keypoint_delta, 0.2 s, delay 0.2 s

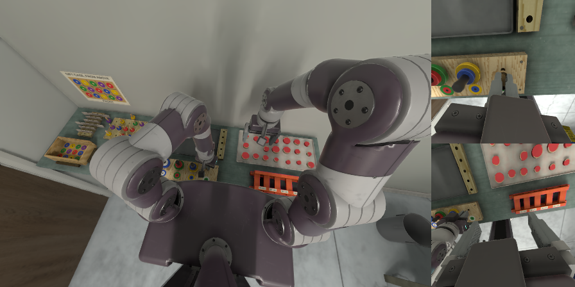R 168 551 317, 0 100 0, 99 0 -16, 94. L -42 789 290, 0 100 -1, 92 0 -39, 9. Base. Camera 870, 0 88 48, 100 0 0

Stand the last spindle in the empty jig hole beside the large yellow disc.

R500500500500500501500500501 L500518499491499505508499498 B500500500
